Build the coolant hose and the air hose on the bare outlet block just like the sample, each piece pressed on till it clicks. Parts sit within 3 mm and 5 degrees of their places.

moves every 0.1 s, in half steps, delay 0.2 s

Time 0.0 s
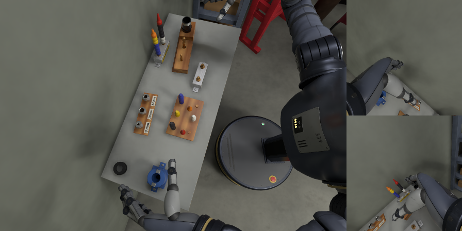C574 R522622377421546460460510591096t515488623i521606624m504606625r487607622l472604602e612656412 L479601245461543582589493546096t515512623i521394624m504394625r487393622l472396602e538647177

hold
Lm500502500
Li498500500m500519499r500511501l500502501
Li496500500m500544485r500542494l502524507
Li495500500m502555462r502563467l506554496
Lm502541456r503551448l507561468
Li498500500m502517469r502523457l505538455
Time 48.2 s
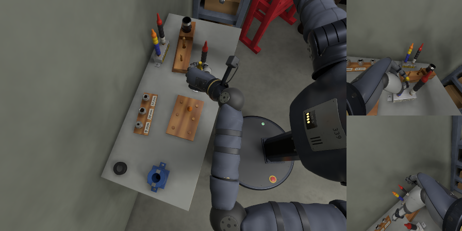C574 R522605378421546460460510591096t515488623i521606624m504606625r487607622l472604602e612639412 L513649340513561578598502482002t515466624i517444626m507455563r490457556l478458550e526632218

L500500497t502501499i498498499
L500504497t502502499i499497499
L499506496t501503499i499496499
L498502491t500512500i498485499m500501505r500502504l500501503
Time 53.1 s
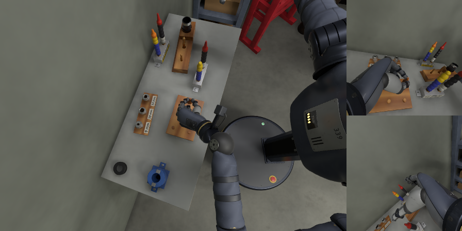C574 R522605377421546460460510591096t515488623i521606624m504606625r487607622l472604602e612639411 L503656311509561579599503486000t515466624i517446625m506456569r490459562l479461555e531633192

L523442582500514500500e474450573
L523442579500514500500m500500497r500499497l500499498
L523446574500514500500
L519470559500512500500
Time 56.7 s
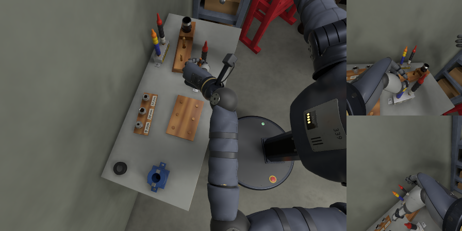C574 R522605377421546460460510591096t515488623i521606624m504606625r487607622l472604602e612639412 L513642340523561576595503469008t515470624i516436625m506456573r490460564l479461558e525624215

L499502496t500506500i500496500
L498498491
L494484477
L489470460
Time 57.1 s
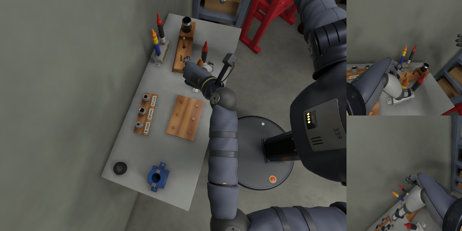C574 R522605377421546460460510591096t515488623i521606624m504606625r487607622l472604602e612639412 L513643339523561576595503469037t515489624i515417625m506456574r490460566l479461560e525624215

L481468441
L478472428e510472430
L480482434
L484492449
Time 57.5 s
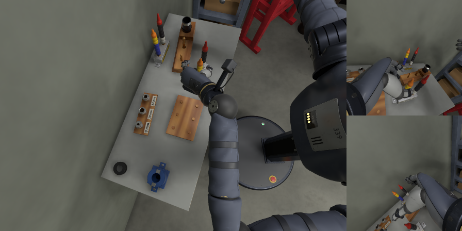C574 R522605378421546460460510591096t515488623i521606624m504606625r487607622l472604602e612639412 L509637329523561576595503469037t515489625i515418625m506456574r490459566l479461560e526619203

L493496472
hold
L500500500
hold
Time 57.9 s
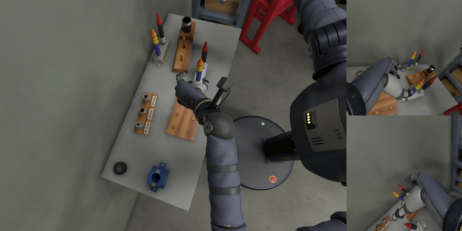C574 R522605377421546460460510591096t515488623i521606624m504606625r487607622l472604602e612639412 L507635320523561576595503469037t515489625i515418625m506456574r490459566l479461560e528618196

hold
L500500500
hold
hold
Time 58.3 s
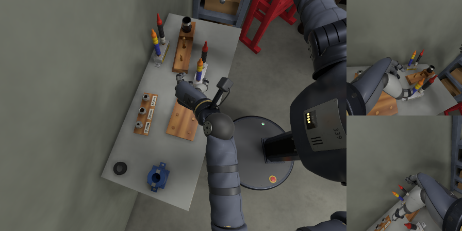C574 R522605377421546460460510591096t515488623i521606624m504606625r487607622l472604602e612639412 L507635320523561576595503469037t515489625i515418625m506456574r490459566l479461560e528618196

hold
hold
hold
hold
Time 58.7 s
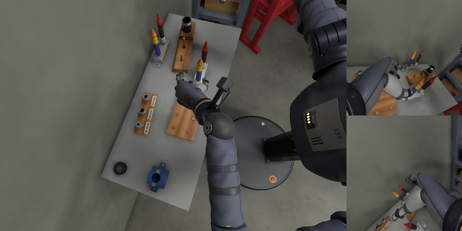C574 R522605377421546460460510591096t515488623i521606624m504606625r487607622l472604602e612639412 L506635320523561576595503469037t515489625i515418625m506456574r490459566l479461560e528618196

hold
hold
hold
hold
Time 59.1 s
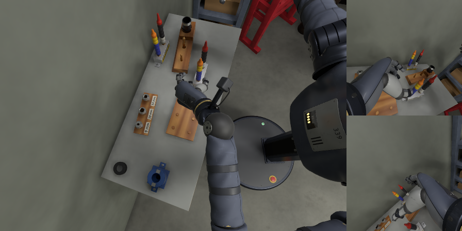C574 R522605377421546460460510591096t515488623i521606624m504606625r487607622l472604602e612639412 L506635320523561576595503469037t515489625i515418625m506456574r490459566l479461560e528618196

done
